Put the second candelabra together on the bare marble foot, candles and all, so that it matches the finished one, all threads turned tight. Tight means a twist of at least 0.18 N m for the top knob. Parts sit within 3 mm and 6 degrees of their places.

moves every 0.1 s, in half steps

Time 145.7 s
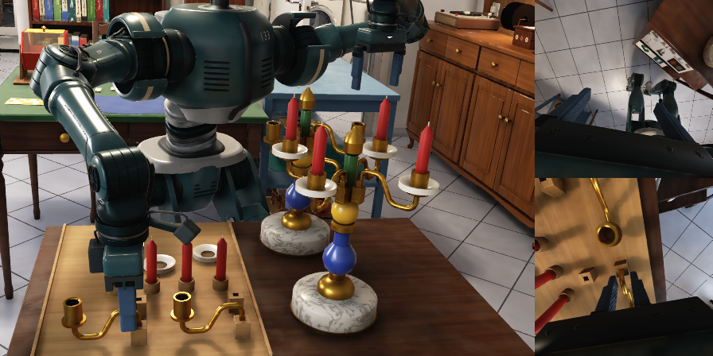C521 R460628429502600500518500402023e423558493 L567577599500600500418500443110e597548664

R500500500
hold
hold
hold
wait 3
R501486497
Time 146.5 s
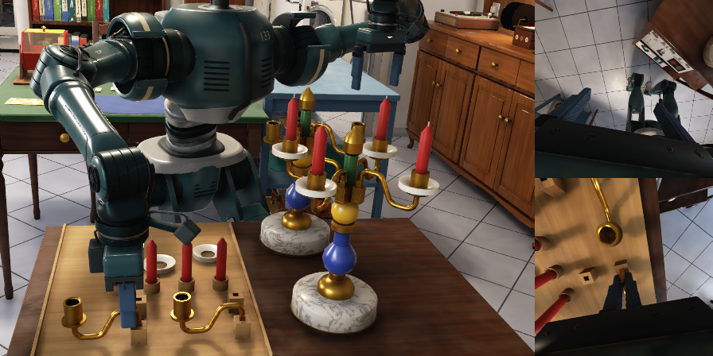C521 R460628429502600501518500402007e423558493 L567577599500600500418500443110e597548664

R499474498
R499464498
R499462498500504500500
R499452498500512500500
R500440500500520500500
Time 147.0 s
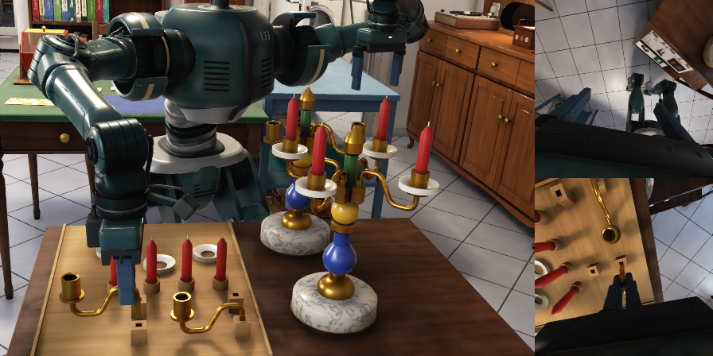C521 R460617429503600500512500401007e422554494 L567577599500600500418500443110e597548664

R501422504501528502500
R501412509501534502500
R501412516498536501500e488452511
R501420526499536503500e481454515
R502428538501538502500e476460514
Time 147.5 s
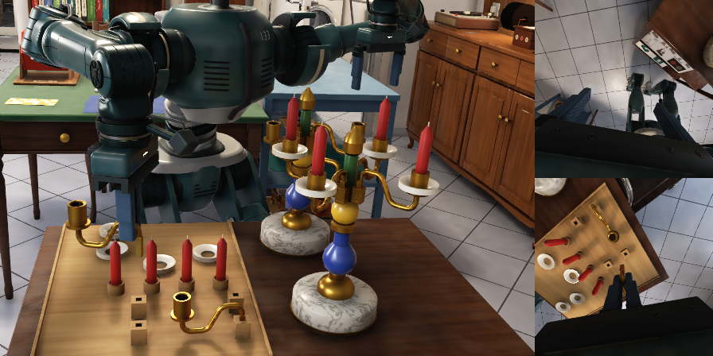C521 R461595433502600499480499402007e419543496 L567577599500600500418500443110e597547664

R503438547503538501500e466468518
R503448557500536500500e459470518
R504456565500536500500e456472521
R507468578501538502500
R509476586503538501500
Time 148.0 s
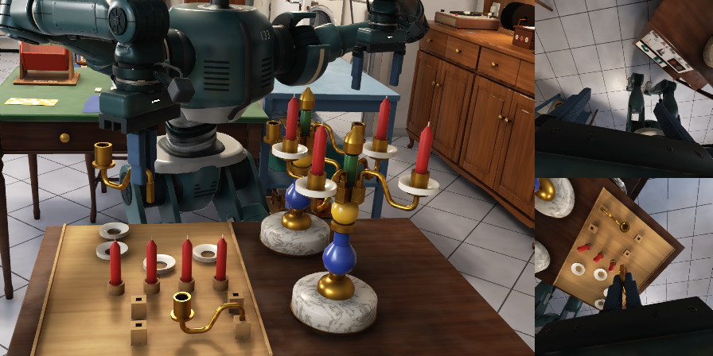C521 R462583451501600498447499415007e408535502 L567577599500600500418500443110e597547664

R507484595503538501500
R508488599501538502500
R510490602501536502500
R510492602502536499500
R513492600502538499500e478490518
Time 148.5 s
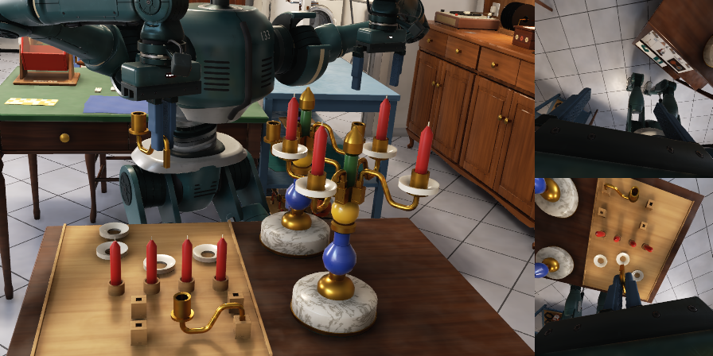C521 R465580478501600498421500439007e396534507 L567577599500600500418500443110e597547664

R518490597503538501500e491480516
R528490590503536501500e507474510
R537492586503536501500
R546492580503538501500
R553492573502538499500
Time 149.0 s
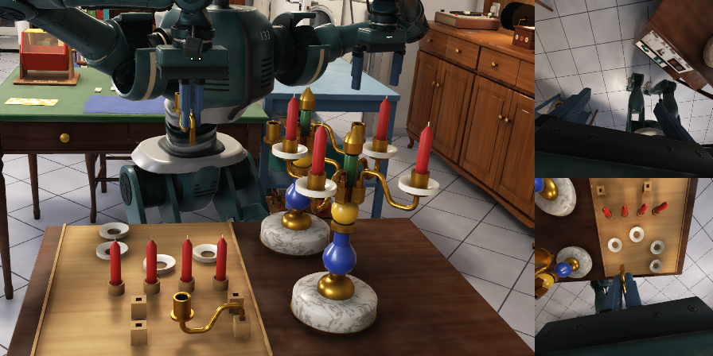C521 R474577501500600499405500470007e399527510 L567577599500600500418500443110e597547664

R563492566502538499500
R570490563502536499500e569446508
R580490556502536499500
R586490550502538499500
R592492546502538499500
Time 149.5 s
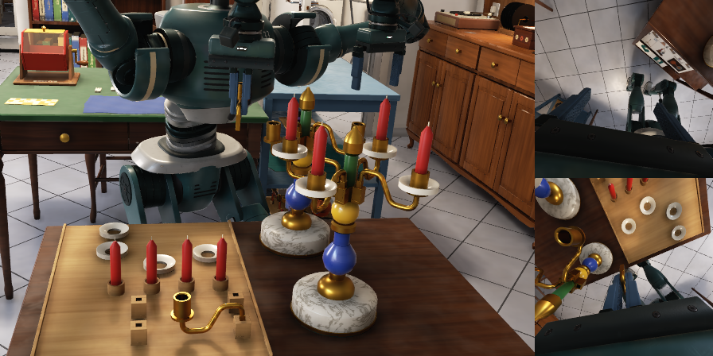C521 R495575516500600499400500505007e418514512 L567577599500600500418500443110e597547664

R594492545502536499500
R597492545502538499500
R597492545502538499500e599472534
R596490543502536499500
R594490545502536499500
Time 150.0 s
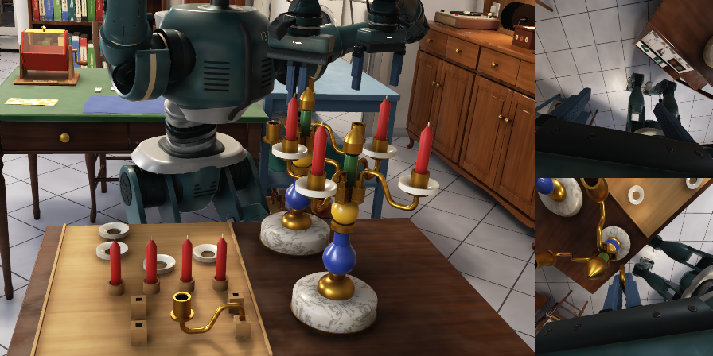C521 R521572528499600500408500539007e445506519 L567577599500600500418500443110e597548664

R586492540502534499500
R573494532499528498500
R553496524499520498500
R533496516502514499500
R515498507
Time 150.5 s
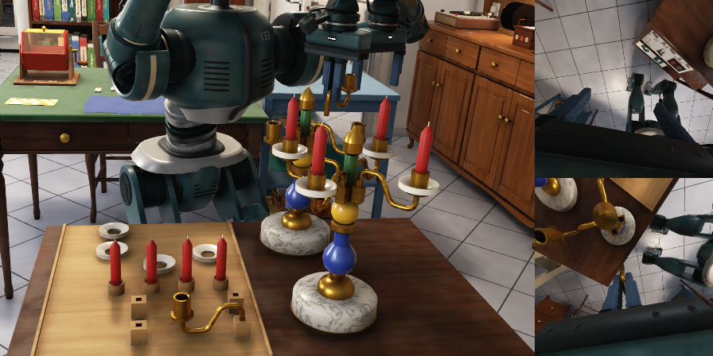C521 R536571535500600500418500557007e461506527 L567577599500600500418500443110e597548664

hold
hold
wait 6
R494498492
R488498482
R476500465
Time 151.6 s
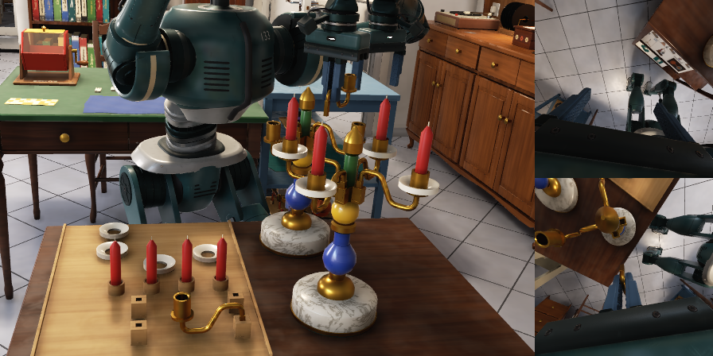C521 R535571533500600500418500557007e460506526 L567577599500600500418500443110e597548664

R468500454
R467502452
R472504459
R481512472
R491518487
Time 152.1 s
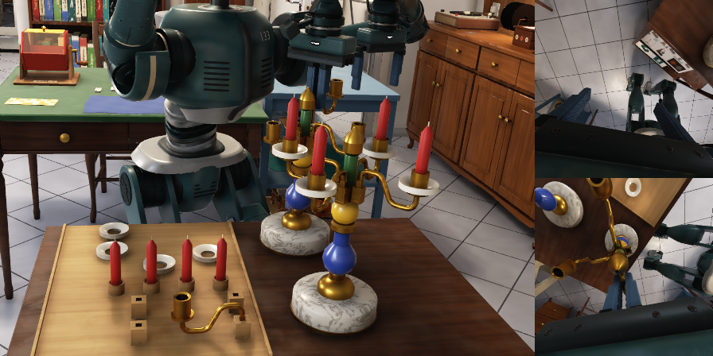C521 R527573522500600500418500557007e453507521 L567577599500600500418500443110e597548664

R497520495
R499520498
R500518500
R500514500
R500508500
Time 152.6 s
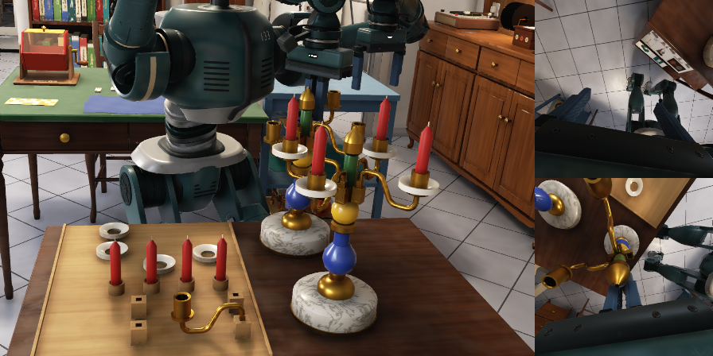C521 R526578522500600500418500557007e453508519 L567577599500600500418500443110e597548664

hold
hold
R500506500
R500514500
R500518500
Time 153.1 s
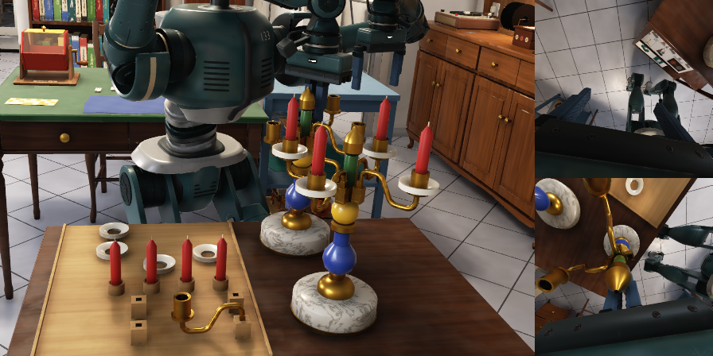C521 R526580522500600500418500557007e453509519 L567577599500600500418500443110e597548664

R500518500
hold
hold
hold
R500506500500500500513
hold
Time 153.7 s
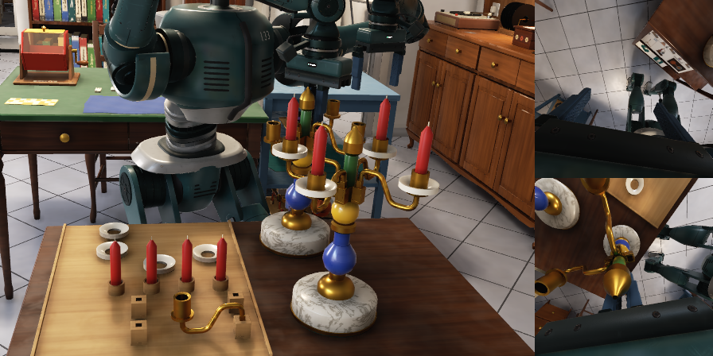C521 R526582522500600500418500557013e454509519 L567577599500600500418500443110e597548664

hold
hold
hold
hold
R500488500500496500503
R499472498498492501500
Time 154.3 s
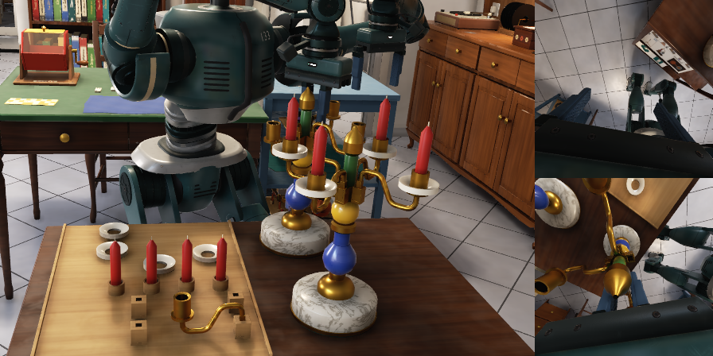C521 R526580522500600500417500555020e453509519 L567577599500600500418500443110e597548664

R499448498497484502500
R499426498497476502500e494480519
R497410495494468502500
R490404490492464503500
R481414479492464503500
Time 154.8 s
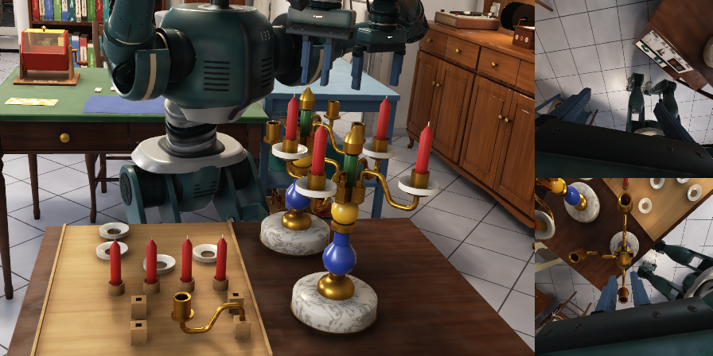C521 R525558520498600494405500531023e451505523 L567577599500600500418500443110e597547664

R471426469494464502500
R462440458494464502500
R455452449493464500500
R446468440493462500500
R436480432493462500500
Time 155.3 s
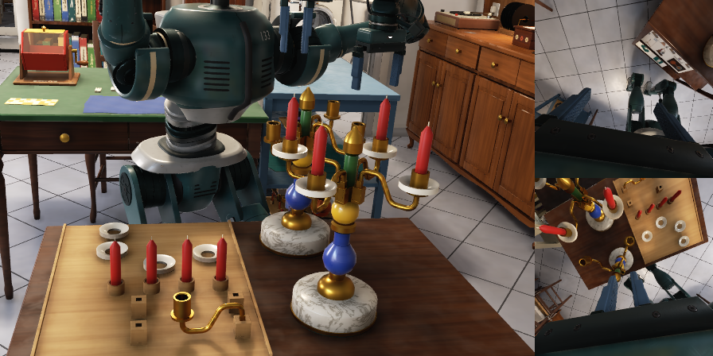C521 R512545506501599488400500497023e440505520 L567577599500600500418500443110e597548664

R431490424493464500500
R432496418492464498500e431522477
R437500412492464498500
R444498408492464498500
R452500402492464498500
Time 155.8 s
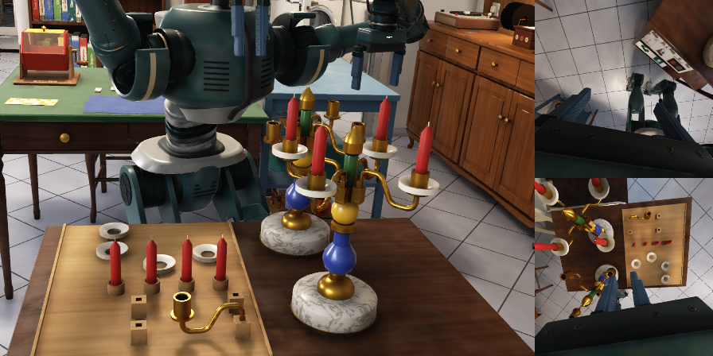C521 R495544483507598482407500463023e423512513 L567577599500600500418500443110e597548664

R461500401493462497500
R470500397493462497500
R479500393493464497500
R488504394492464496500
R494510397494462495500
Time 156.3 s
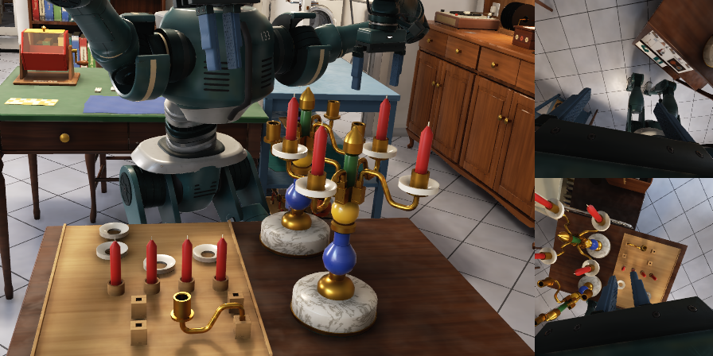C521 R488545455517597481425500434023e422520506 L567577599500600500418500443110e597548664

R497520407494462495500
R500530420494464495500
R499542432493464493500
R500556444494464492500
R500570458495462493500e497536482
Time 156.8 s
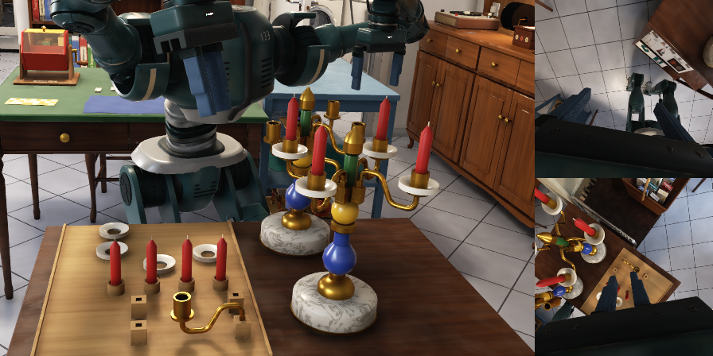C521 R487556436528595485452500412023e429529501 L567577599500600500418500443110e597548664

R501582470495462493500
R501592484497464492500
R503604493497464492500
R503606498497464492500
R504608502497464492500
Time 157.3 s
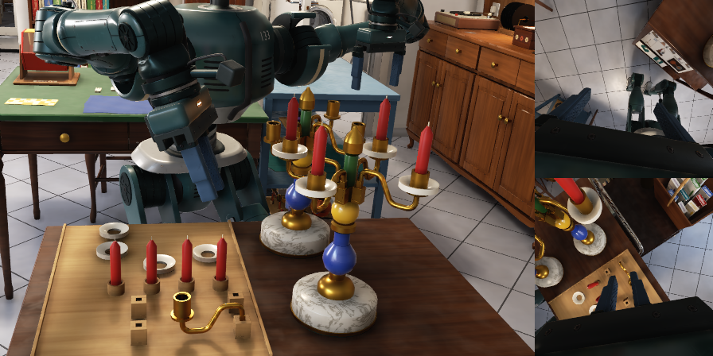C521 R488583433538592494485500401023e423542496 L567577599500600500418500443110e597548664

R503608505500466493500
R501608504500466493500
R501598504500468493500
R501584502501472494500
R501558502499480496500
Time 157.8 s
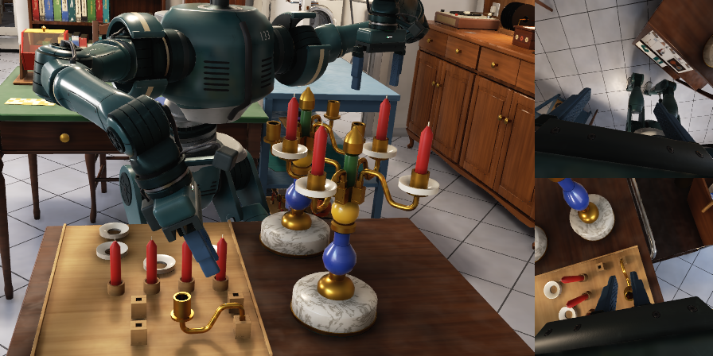C521 R488609434543590506514500401023e423557493 L567577599500600500418500443110e597548664

R501536502501488497500
R498516501
hold
hold
hold
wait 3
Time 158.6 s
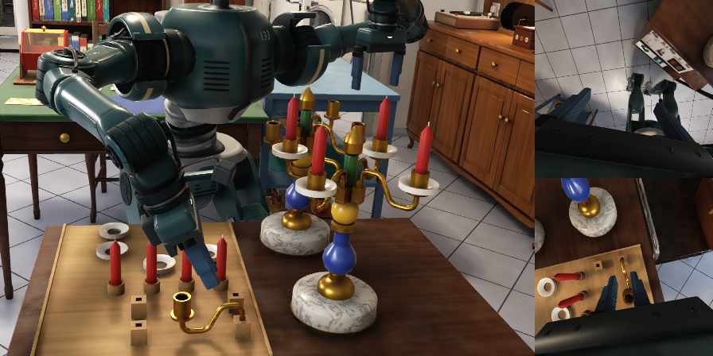C521 R488612434544590508518500402023e424559493 L567577599500600500418500443110e597548664

R506508501
R511518502
R522536504
R529550507e522516497
R532554507e522518497
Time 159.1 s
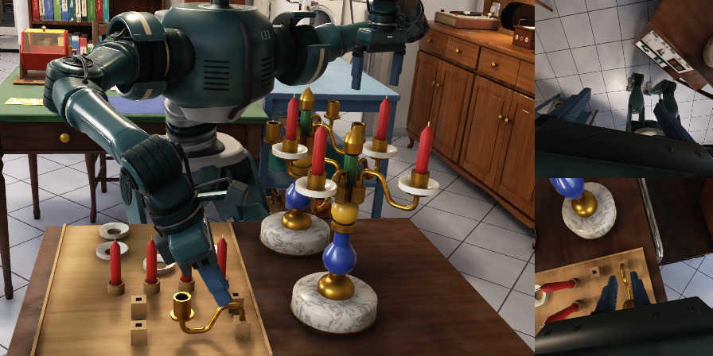C521 R493621435543590508518500402023e427562493 L567577599500600500418500443110e597547664

R528546505e523516499
R519534504e516516501
R511520502
R506510501
hold
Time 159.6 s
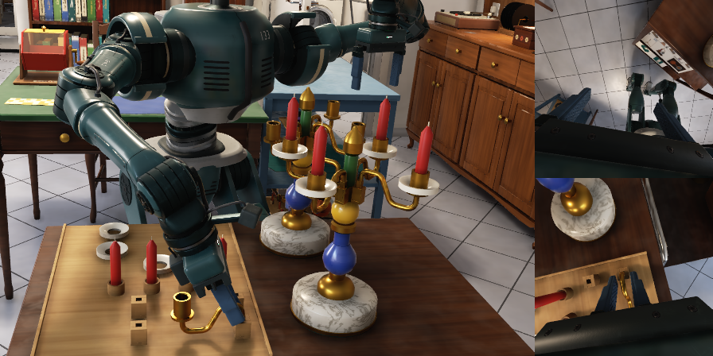C521 R497628436543590508518500402023e431566492 L567577599500600500418500443110e597547664

hold
R499500498500500500477
hold
hold
hold
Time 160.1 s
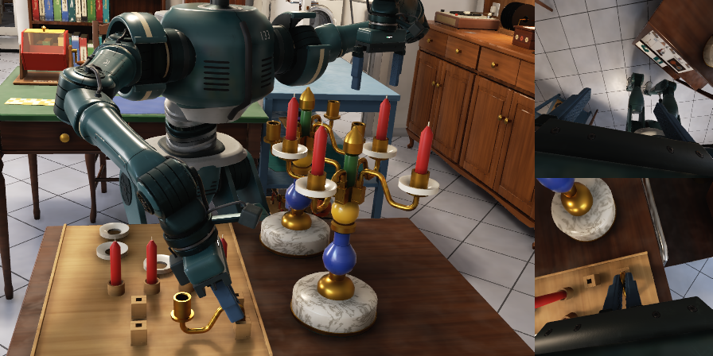C521 R497628436543590508518500402007e431566492 L567577599500600500418500443110e597547664

hold
hold
R500486500
R500470500
R498450501
R496438508500502500500
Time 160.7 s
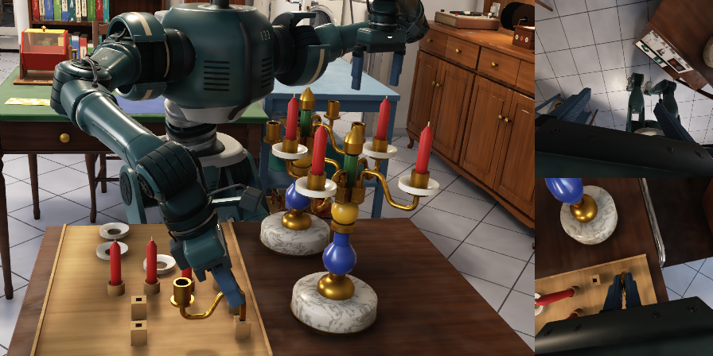C521 R497620436544590508517500402007e430563492 L567577599500600500418500443110e597547664

R490434531500508500500
R483440556500514500500
R476446578498518501500
R473452591501520502500
R472456600501522502500e415468532
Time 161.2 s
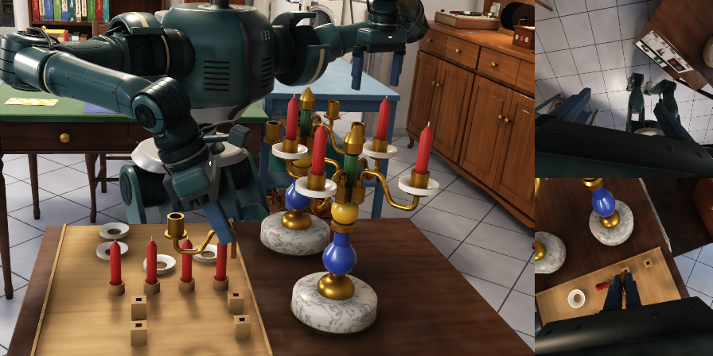C521 R492605455544590500502499400007e408553497 L567577599500600500418500443110e597547664

R473456599501522502500
R480456599501524502500
R486456600501524502500
R493456599501524502500
R500454599501524502500
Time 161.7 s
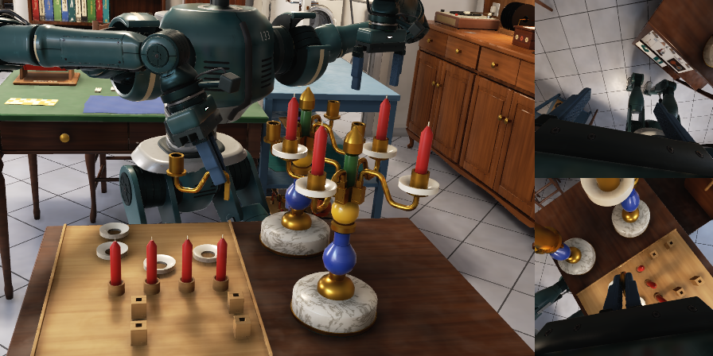C521 R488593482543590490479499402007e393549505 L567577599500600500418500443110e597548664

R509454598501524502500
R517454598501524502500
R525454597503524501500e532450497
R533456594503522501500e548436496
R538456593501522502500
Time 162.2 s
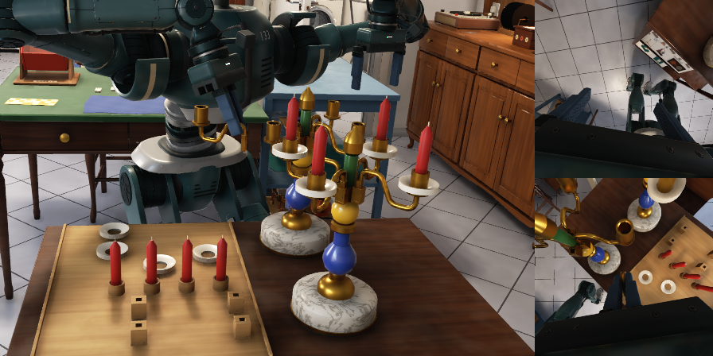C521 R495580508539590482458500409007e398538505 L567577599500600500418500443110e597547664

R539456592501522502500
R536460584501522502500
R533464577501520502500
R525476553502514499500e549450518
R516484533502508499500e527468515
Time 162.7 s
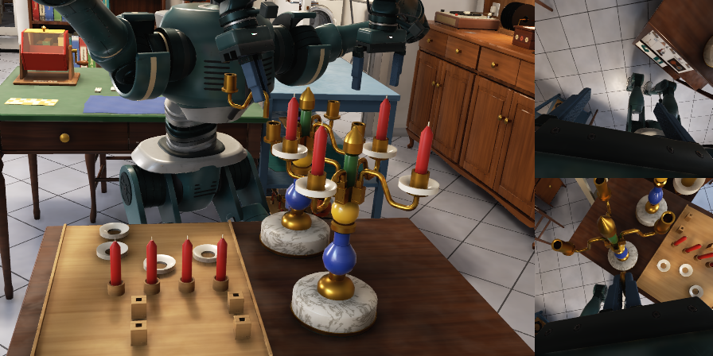C521 R503571527535590476443500418007e416520508 L567577599500600500418500443110e597547664

R506492513
R502498503
hold
hold
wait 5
R507500495
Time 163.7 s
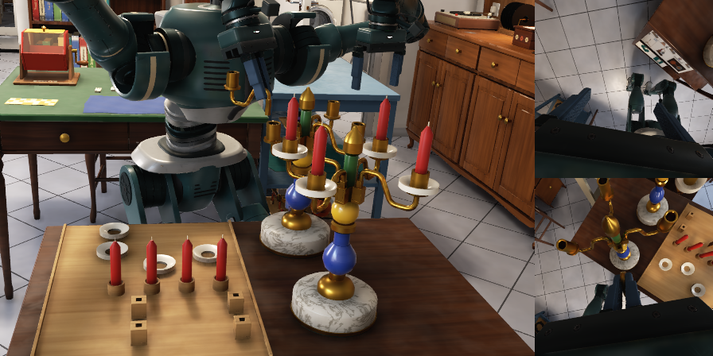C521 R504571528535591476443500418007e417518509 L567577599500600500418500443110e597547664

R516498489
R534498479
R547500470
R549502469
R542504473
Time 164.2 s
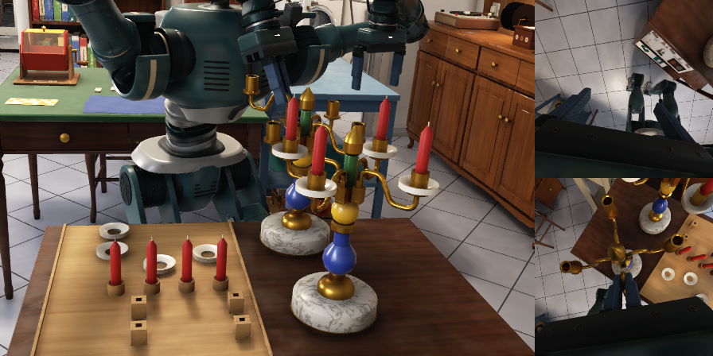C521 R514571521534591476443500418007e425519507 L567577599500600500418500443110e597547664

R527512483
R512518492
R503520498
R500518500
R500518500
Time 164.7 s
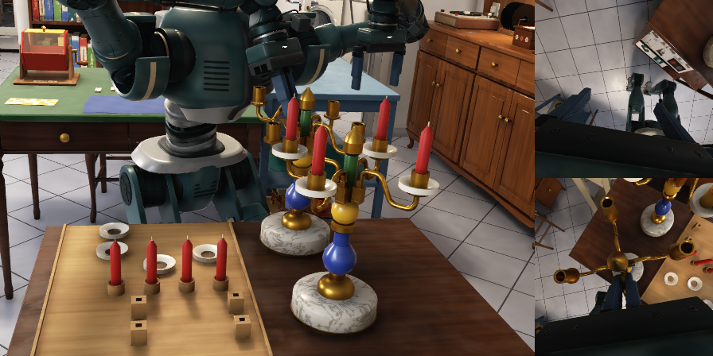C521 R517576519535591476443500418007e428521505 L567577599500600500418500443110e597547664

R500514500e500500500
R500508500e499498503
Re499498503
hold
hold
R500508500
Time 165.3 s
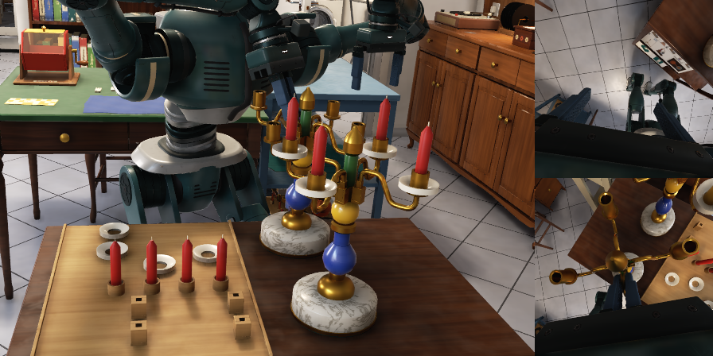C521 R517577519535591476443500418007e428521506 L567577599500600500418500443110e597548664

R500516500
R500518500
R498516501
R498510501
hold
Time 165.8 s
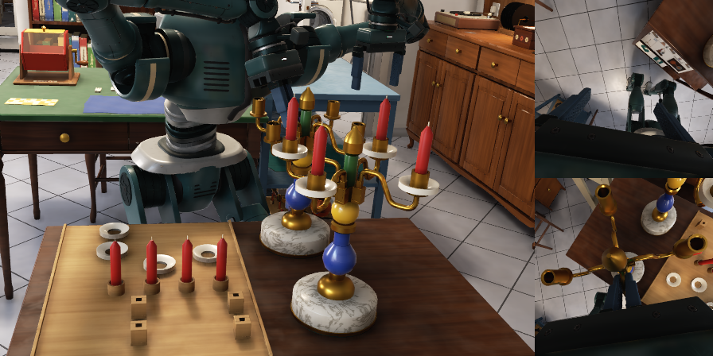C521 R517581519535590475443500418007e429522505 L567577599500600500418500443110e597548664

hold
R500506500501500502513
hold
hold
hold
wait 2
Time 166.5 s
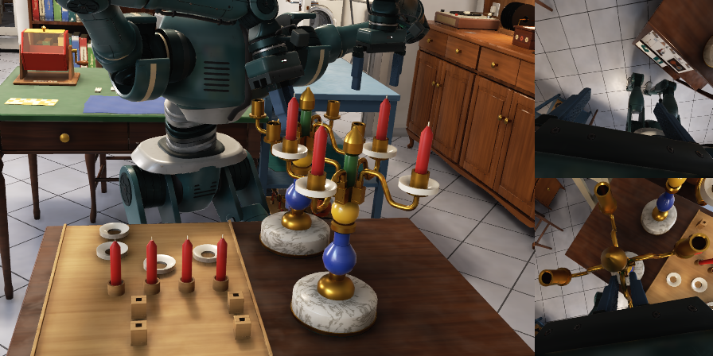C521 R517581519535590475443500418020e429522505 L567577599500600500418500443110e597548664

hold
hold
R497486502500500500540
R492470506500500500540
R483448507500500500540
R476434507500502500500
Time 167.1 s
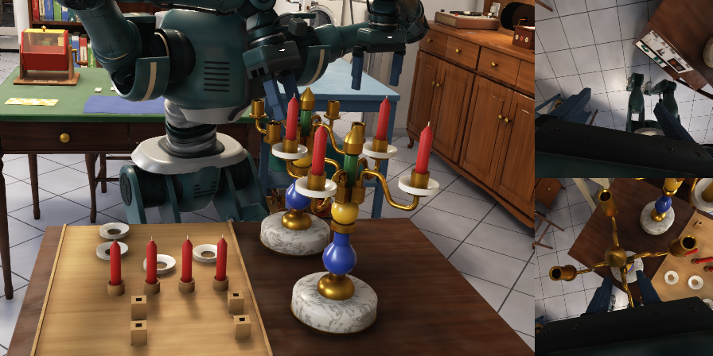C521 R515575520535591476443500418047e426520506 L567577599500600500418500443110e597548664

R460448498500506500500
R448476488500512500500e448498509
R432512472500518500500e436516503
R422540457500522500500e426534498
R421554442501524502500
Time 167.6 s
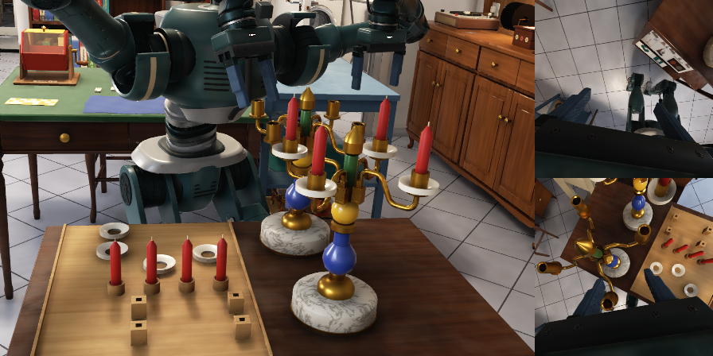C521 R499572515532590471433500426069e411523507 L567577599500600500418500443110e597548664

R430556434501526502500
R442558423500528500500
R454558415500528500500
R468558408500526500500
R482554403498524501500e493528493
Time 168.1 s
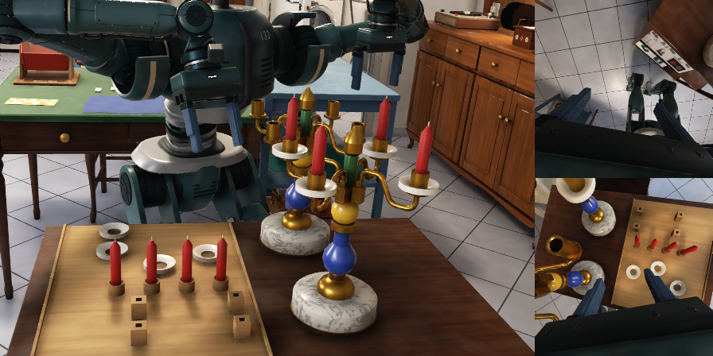C521 R485588494524591466417501444069e397538506 L567577599500600500418500443110e597548664

R491548406498522501500e504516492
R496540417498520501500e512512489
R500528440500514500500e515508490
R501516463500508500500
R503506483
